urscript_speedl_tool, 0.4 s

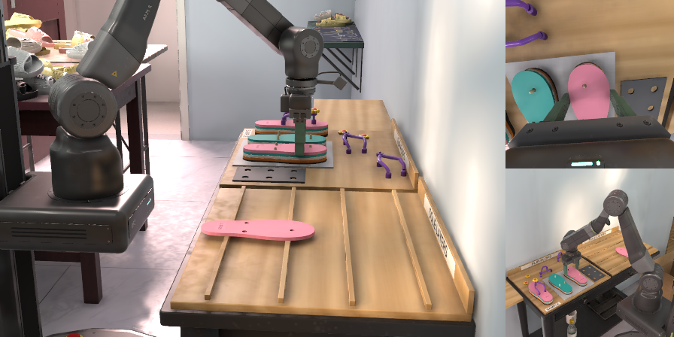R 105 409 1498, 0 100 0, -11 0 -99, 75. Base. Camera 459, 0 30 96, 100 1 0

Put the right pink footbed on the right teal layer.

speedl(in_tool([0.000, 0.001, -0.009, 0.00, 0.00, 0.00]), a=5)
rq_move(58)
set_base([0.000, 0.000, 0.000])
